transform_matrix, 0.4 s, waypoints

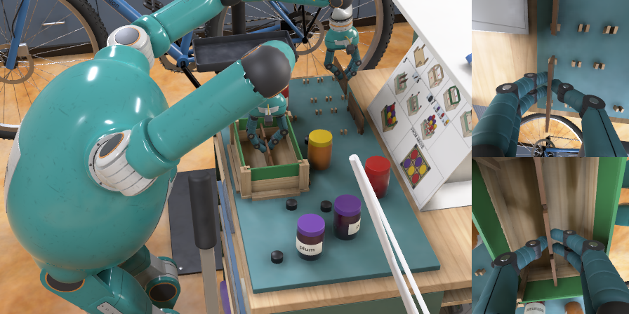R 381 13 952, -3 -2 -100, -100 7 3, 2, tips 0 -11 146, 12 8 146, -12 9 147. L 638 275 965, 10 0 -100, -100 -2 -10, 0, tips 0 8 145, 12 -8 146, -12 -8 147. Base. Camera 178 -1278 1935, 8 78 -62, 99 -13 -4
right matrix: -0.070 -0.997 -0.031 0.381 -0.997 0.070 -0.015 0.013 0.018 0.030 -0.999 0.952; gripper: 0.002; thumb: 0.000 -0.011 0.146; index: 0.012 0.008 0.146; middle: -0.012 0.009 0.147
left matrix: 0.019 -0.995 0.098 0.638 -1.000 -0.019 0.000 0.275 0.001 -0.097 -0.995 0.965; gripper: 0.000; thumb: 0.000 0.008 0.145; index: 0.012 -0.008 0.146; middle: -0.012 -0.008 0.147
base: 0.000 0.000 0.000

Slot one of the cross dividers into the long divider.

right matrix: -0.069 -0.997 -0.040 0.380 -0.997 0.070 -0.015 0.006 0.017 0.039 -0.999 0.982; gripper: 0.029; thumb: 0.000 -0.028 0.145; index: 0.012 0.025 0.146; middle: -0.012 0.027 0.146
left matrix: 0.364 -0.927 0.090 0.590 -0.931 -0.360 0.060 0.222 -0.024 -0.106 -0.994 1.038; thumb: 0.000 -0.020 0.128; index: 0.012 0.013 0.135; middle: -0.012 0.015 0.135
